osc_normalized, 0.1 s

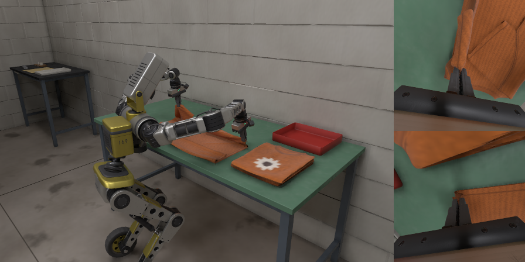R 539 -272 858, 26 6 -96, -94 -23 -26, 3. L 406 232 951, 15 4 -99, -96 -23 -16, 3. Base. Camera -435 -1466 1506, 46 81 -36, 86 -50 -2

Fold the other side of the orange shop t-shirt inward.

[-0.021, -0.007, -0.008, 0.004, -0.025, -0.001, 0.98, -0.060, -0.014, -0.041, 0.002, -0.008, 0.000, 0.96, 0.000, 0.000, 0.000]
